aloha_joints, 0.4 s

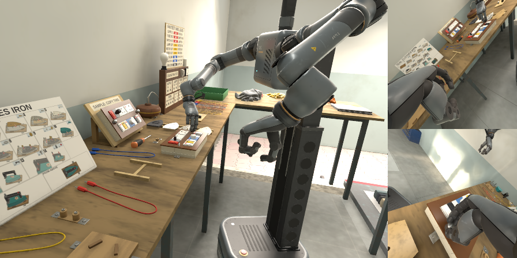R joints 45 62 -71 115 89 -45 -45, 435 -90 67, 0 -1 -100, -9 100 -1, 10, tips 16 31 123, 25 58 124, 6 57 124, -13 40 60. L joints 52 118 -90 87 164 -54 -94, 349 608 201, 0 -1 -100, -77 64 -1, 11, tips 17 -27 108, 26 -66 109, 6 -44 75, -13 -40 67. Torso joints 759. Base. Camera 582 1188 463, -11 -95 -30, -99 10 6
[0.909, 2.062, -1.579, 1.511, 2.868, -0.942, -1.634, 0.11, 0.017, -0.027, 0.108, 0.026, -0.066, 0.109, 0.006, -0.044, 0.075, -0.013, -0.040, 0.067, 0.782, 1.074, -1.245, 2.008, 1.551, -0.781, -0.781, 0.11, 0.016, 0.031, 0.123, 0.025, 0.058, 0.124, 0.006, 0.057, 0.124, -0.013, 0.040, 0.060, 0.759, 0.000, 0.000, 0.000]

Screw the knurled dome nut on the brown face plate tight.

[0.909, 2.062, -1.580, 1.511, 2.869, -0.943, -1.636, 0.11, 0.017, -0.027, 0.108, 0.026, -0.066, 0.109, 0.006, -0.044, 0.075, -0.013, -0.040, 0.067, 0.384, 1.046, -1.074, 2.174, 0.597, -0.748, 0.333, 0.00, 0.020, 0.056, 0.113, 0.024, 0.046, 0.119, 0.006, 0.043, 0.117, -0.013, 0.041, 0.058, 0.759, 0.000, 0.000, 0.000]
